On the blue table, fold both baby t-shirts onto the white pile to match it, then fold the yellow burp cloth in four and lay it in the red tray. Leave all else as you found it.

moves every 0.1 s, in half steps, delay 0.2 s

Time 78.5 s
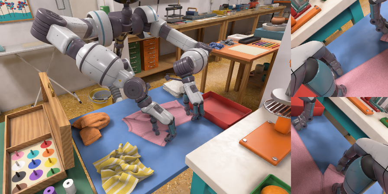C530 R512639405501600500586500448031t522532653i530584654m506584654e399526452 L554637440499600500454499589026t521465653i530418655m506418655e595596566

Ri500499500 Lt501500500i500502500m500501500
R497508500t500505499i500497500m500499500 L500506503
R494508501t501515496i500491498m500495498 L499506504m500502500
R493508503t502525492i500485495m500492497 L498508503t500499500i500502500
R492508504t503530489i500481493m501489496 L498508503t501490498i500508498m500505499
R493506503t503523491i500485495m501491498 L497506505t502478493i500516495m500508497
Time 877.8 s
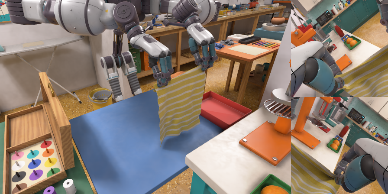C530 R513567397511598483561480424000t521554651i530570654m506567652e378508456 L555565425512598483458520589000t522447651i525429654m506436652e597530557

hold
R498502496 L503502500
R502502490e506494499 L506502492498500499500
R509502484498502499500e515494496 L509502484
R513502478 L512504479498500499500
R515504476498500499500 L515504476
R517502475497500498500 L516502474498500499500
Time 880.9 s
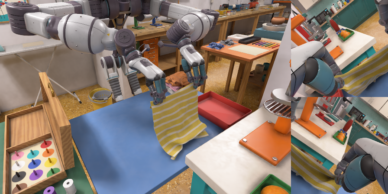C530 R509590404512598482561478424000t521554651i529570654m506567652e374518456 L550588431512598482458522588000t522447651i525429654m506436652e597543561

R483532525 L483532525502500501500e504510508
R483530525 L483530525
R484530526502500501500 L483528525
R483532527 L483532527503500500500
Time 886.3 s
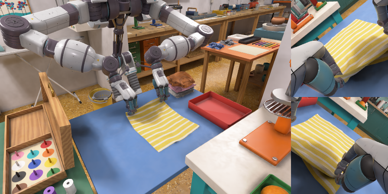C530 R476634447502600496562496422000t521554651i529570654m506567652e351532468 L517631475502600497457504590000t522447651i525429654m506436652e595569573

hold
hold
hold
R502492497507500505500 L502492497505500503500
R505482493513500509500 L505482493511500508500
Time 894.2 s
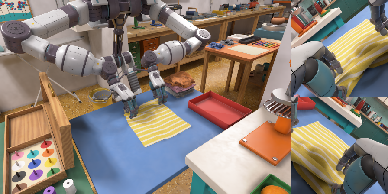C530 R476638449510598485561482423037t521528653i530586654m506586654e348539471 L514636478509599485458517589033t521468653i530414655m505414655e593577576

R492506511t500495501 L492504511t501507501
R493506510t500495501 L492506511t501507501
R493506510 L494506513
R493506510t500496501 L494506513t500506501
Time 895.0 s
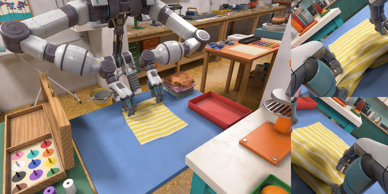C530 R473638453510598485561482423037t521529653i530586654m506586654e346539472 L511636483509599486457517589036t522471653i530414655m505414655e592579577

R497506505t500497501 Lt500504500
hold
Lt500503500
hold
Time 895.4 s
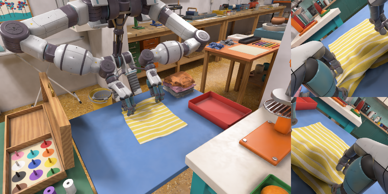C530 R472637454510598485561482423036t522530654i530586654m506586654e345539473 L510636484509599486457517589037t521472653i530414655m505414655e592580577

R500506500502500501500i500501500 L502506501503498500500i500499500m500499500
R501508498505500503500t500495500 L503506500506498502500
R502508497509502504500m500501500 L502506497508498506500
R501510496513502506500t500494500 L504506498510496507500
R501510496513504506500i500501500m500501500 L504508498510496507500t500503501i499499500m500499500
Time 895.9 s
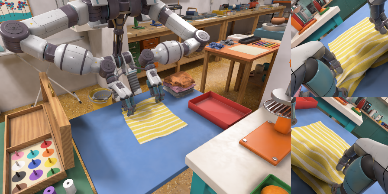C530 R472638454509599487561484422036t521530654i530587654m506586654e345539473 L510636484508599488457515589038t522472653i530413655m505413655e592580577

R502510497511504508500m500501500 L504508498510496507500
R501510498510502507500t500494500i500501500m500501500 L504506498511496505500i499498500
R501508498510502507500 L504508498511496505500i500499500e500494493
R501508498509502504500t500494501 L502506497507498505500
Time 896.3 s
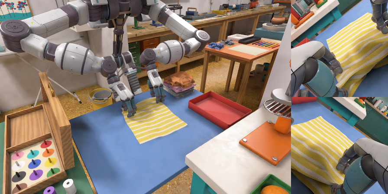C530 R472639453503600496560495420039t521528653i530588654m506587654e348538471 L510637484503600496453505588040t522473654i529412654m505412655e592580577

Rt500496501
Rt501498501 Lt500502500
Rt501506500i500497500m500498500 Lm501499500
Rt501510498i500494499m500497499
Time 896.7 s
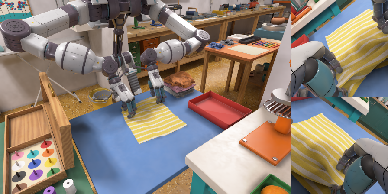C530 R472639453500600501559501419042t521525653i530588654m506588654e350537469 L511637484500600500452500588041t521473654i529411655m505412655e592579576

Rt501511498i500494499m500496499
Rt501507499m500497500 Lt500501500m500499500
Rt500501500i500499500m500499500
Rt500498501i500501501 L500504500
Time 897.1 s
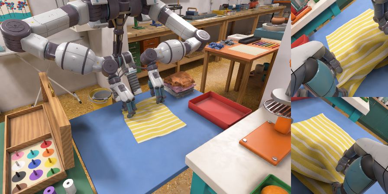C530 R472639453500600501559501419029t521534652i530582654m506585653e350537470 L511637484500600500452500588041t521473654i529411655m506412655e592579576

hold
Rt500498501m500499501 Lt500500499
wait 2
Ri500499500m500499500 Li500501500
Lt501494500i500504500m500502500
R499504502i500501500
R498504503t500496500i500504500m500503500 L500504500t500498500i500501500m499500500
R497504505 L500504503t500505501i501496500m500496500
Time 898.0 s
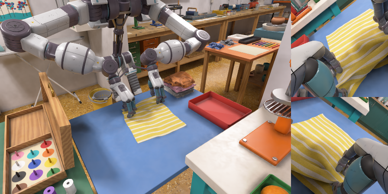C530 R473639453500600500559500419028t521534653i530582654m506583654e350537470 L511637484501600499452501588040t521473652i529412655m506412654e592579576

Rt500492500i500507500m500507500 L499504504t499507501i501494500
R496504502t500496501i500503500m500503500
R496504502t500493501i500506500m500506500 L499504502t499508500i500495500m500495500
R497504505 L498504503i500498500m500497500
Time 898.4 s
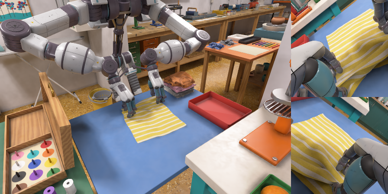C530 R472639454500600501559500419035t521530653i530586654m506586654e349537470 L511637484501600499452501588040t522471653i530411655m506410654e592579576

Rt500490500i500506500m500508500 Lt500509500i500497500m500494501
R497504505t500493500i500501500m500504500 L499504502m500496501
R497504505t500490500i500503500m500506500 L499504502t501507500i500496500m500494501
R498504503 L499504504t500506500i500496500m500494501
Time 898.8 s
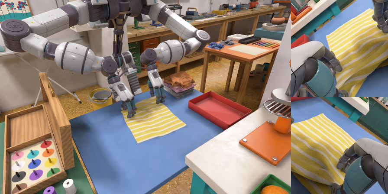C530 R472639454500600501559500419046t521526653i530592654m506592654e349537470 L510638485500600499452501588051t521478653i530406655m506406654e592579576

R498504503t500491500i500506500m501506500 Lt500506500i500496500m500493501
R498504503t500494500m501505501 L499504502m499493500
R498504503t501492500i500509500m501508501 L499504502t500499500i500498500m499493500
R498504503t501496500m500506501 Lt500499500i500497500m499493500
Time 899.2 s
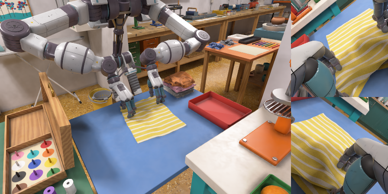C530 R471639455500600500559500419060t521516653i530596654m506598654e348537471 L510637486501600499452501588063t521486653i530402655m506402654e592579577

R498504503t500493500i500506500m500509501 L500504503
R498504503t500496500i500502500 Lt500502500i500496500m500494501
R498504503t500493500i500504500m499510500 L499506502
R498504503t500496500i500503500m499508500 L499506502t500504500i500496500m501495501
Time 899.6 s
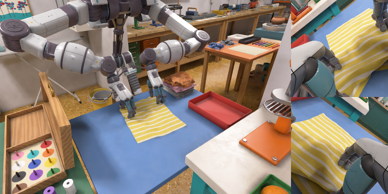C530 R470639456501600500559500419074t522510653i530604654m506604654e347537471 L510638486501600499452501588068t521486653i530399655m505395654e592580577

R498504503t500494500i500505500m499509500 L499504502
Rm500507500 L499504502t500504500i500497500m501496501
R499504502t499495499i500504500m500507500 L499506502
R498504503t499495499i500504500m500506500 L499506502t500503500i500497500m500496500
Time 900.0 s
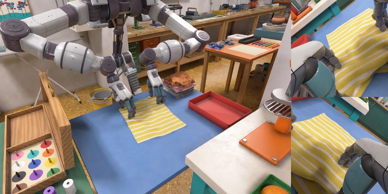C530 R470639457501600500559500419086t522504653i530608654m506612654e347537471 L509637487501600499452501588075t521489653i530395655m506392654e592580577

R498504503t499498500i500504500m500505501 L499504502
R496504502t500498501i500505500m500505501 L499504502t500503500i500497500m500495500
Rt500500501 L499504502
R499506502t500499500i500504500m500505500 L499504502t500503500i499497500m500496501
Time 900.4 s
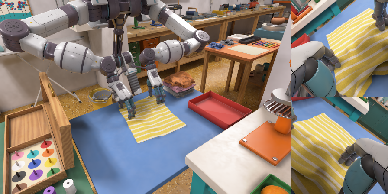C530 R469639457501600500559500419096t521499652i530613655m506618654e346537472 L509637487501600499452501588080t521492653i530393655m506390654e592580577

R498506503t500499500 L499506502t500503500i499497500m500496501
R498504503502500501500 L499506502
Rm500501500 Li500499500
Rm500499501 L500504500m500499500
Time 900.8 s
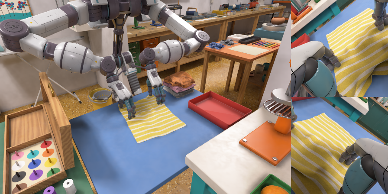C530 R469639458501600500559499419102t521497653i530618655m506623654e346537472 L509637488501600499452501588087t521495653i530389655m506386654e592580577

hold
Rm500498501 Lt500501500
R500506500m500497500 Lm500500501
hold
R500500500 L501500498m500501500
R500492500t500503500i499498500m500499500 L501492498m500501500
R501484498t501509501i499494501m500498500 L501484498
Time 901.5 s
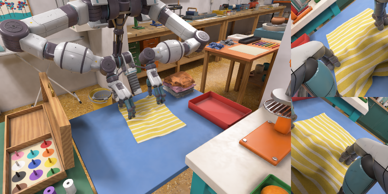C530 R469639458501600499559499419103t521496653i530618655m506622654e346537472 L509637488501600499452501588089t521496653i530388655m506386655e592580577

R501476498t501514501i499490501m500496500 L501478498m500501500
R501476498t501517501i500488501m500494500 L501478498t500499500m500500499
R502482497t500495499i500504499m500498500 L503480495502502501500t500495500i500503500m500501499
R503486492500502500500t499492499i501505499m500497500 L504482488502504501500t500498500i500501500m500501500
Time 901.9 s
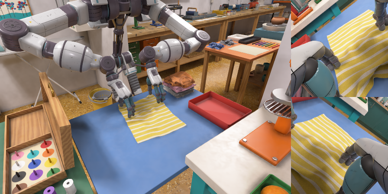C530 R469636458500600500559500419091t522504654i529613655m506620654e345536472 L509635488501600499452501588089t521496653i530388655m506387655e592579577

R505486486 L507484480502506501500t500498500i500501500e505480489
R504488481502504501500t500500499i500498499m500496500 L507484473500506500500t500489500i500507500m500505500e505478486
R505488476t500503500i500498500m500499500 L510486468500506500500t500498500i500501500m500501500
R506490475t500514501i500492501m500496500 L511488464502508501500t500497500i500503500m500504500
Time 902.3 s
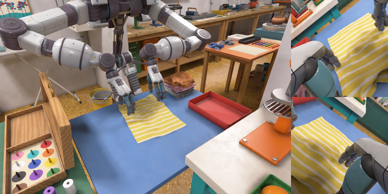C530 R469632456500600500558500418091t521502653i530614655m506615654e345535472 L510630486500600500455500589085t521494653i530390655m506388654e593577576

R505492472500502500500t500502500i500497500 L512490462502508501500t500498500i500502500m500501500
R505496472500504500500t500503500i500495500m500495500 L511494464500506500500t501486500i500510500m500505500
R507498473500504500500t500500499m500495500 L513498465500506500500t500499500i500501500m500501500
R507500476t500503500i500495500m500495500 L513498468499506502500t499500500i500501500m500504500e503486492
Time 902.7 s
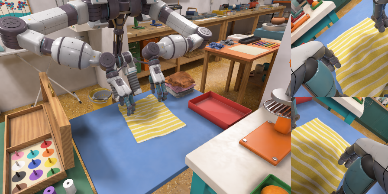C530 R470630451500600501556501417078t521511654i530608655m506611654e346534472 L512628478500600501460499591076t521489653i529394655m506391654e593573573

R507500476500502500500t500504500i500495500m500495500 L514500470499504502500t499503500i500501500m500505500e503486492
R507500476t500504500i500495500m500495500 L512500472t500498500i500505500
R506500477500502500500t500504500i500495500m500495500e513494492 L511502474500504500500m500505500
R505502479500504500500t500504500i500495500m500495500 L510502475t500496500i500505500m500505500
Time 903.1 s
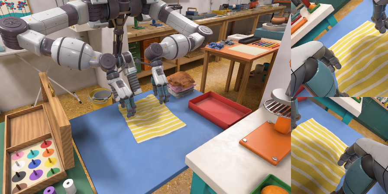C530 R472630445500600501555501416072t521511653i530603655m506606654e348534470 L514627471500600501463499593068t521485653i529397655m506396654e594570571

R505502479t500504500i500496500m500495500 L510504475m500505500
R505506482t500504500i500495500m500495500 L508504479499502502500t500496500i500504500m500505500
R506504485t500504500m500495500 L508502481i500503500m500501500
R504502488t500504500i500498500 L506502487498502499500t501486498i500510498m500504499
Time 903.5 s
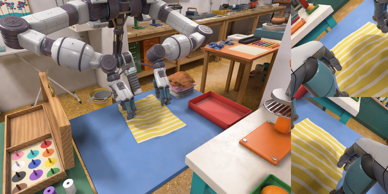C530 R473630441500600501553501415062t522516653i530597655m506599654e350533469 L517628466500600502465498594058t521481653i529403655m506402654e593569569

R501500496500502500500t500504500i500496500 Lt500499500i500501500m500502500
R500500500t501513498i500491499m500496499
Rt500501500i500501500m500499500
hold
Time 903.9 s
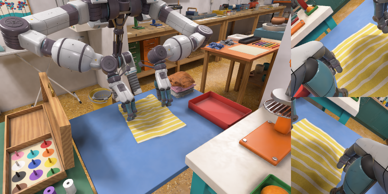C530 R474631438500600501552501415053t522521653i530594655m506595654e351534468 L518628463500600501466499594043t522472652i529411654m506406654e592569568

R500502503t499493501i500507501m500503501 L502502501t500503500i500497500m500498500
R501504508i500503500 L502504501
R502504511497500500500t500497500i500502500m500503500 L502506501500498500500t500503500i500497500m500497500
R502504511t500497500i500502500m500503500 L503506500500496500500t500504500i500496500m500496500
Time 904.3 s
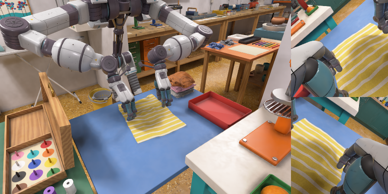C530 R474631438500600501552501415051t521523653i530594655m506594654e351534468 L518628463500600501466499594052t521478653i529406655m506406654e593569569

R502506511i500502500m500502500 L503508500499496502500t500503500i500497500m500497500
R502508511500502500500t500496500i500503500m500503500 L502510501499496502500t500505500i500495500m500495500
R503510510t500498500m500502500 L503510502500496500500t500502500i500498500m500498500
R503510507t500496500i500504500m500504500 L502510501500496500500t501505500i500496500m500496500
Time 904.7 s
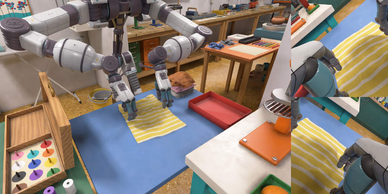C530 R474632441500600500552500415057t521519653i530597655m506597655e351535468 L518630463500600501464499593060t521482653i529402655m506401654e592570569

R501510506t500498500i500502500m500502500 L502510501498496499500t501502500i500498500m500499500
R499510504498500499500t500496500i500504500m500504500 L500512500498496499500t500505500i500495500m500495500
R500510503t500498500i500502500m500502500 L501510498t500502500i500498500m500498500e500500497
R500512500t500497500i500503500m500503500 L501512498t500505500i500496500m500495500
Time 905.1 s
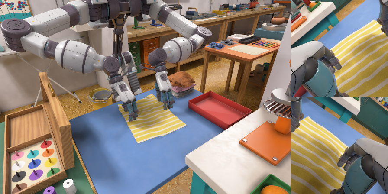C530 R475634442500600500551500414064t521516653i530600655m506601655e352536468 L519632463499600500461500592068t521486653i530398655m506398654e592572570

R501512498 L501512498t500502500i500498500m500498500
R501512498t501498500i500502500m500502500 L501512498t500504500i500496500m500496500
R501512498t501498500i500502500 L501512498i500498500m500498500
R500512497m500501500 L501512498t500503500i500497500m500497500
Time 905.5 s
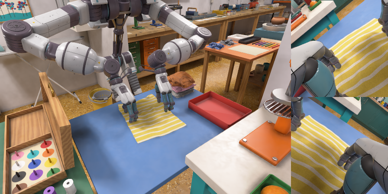C530 R475636443500600499551499414070t521513653i530603655m506604655e353537468 L519634463500600500460500592076t521490653i530394655m506393654e591573569

R500508497t500499500
L500504500
R502500501
Re505494496
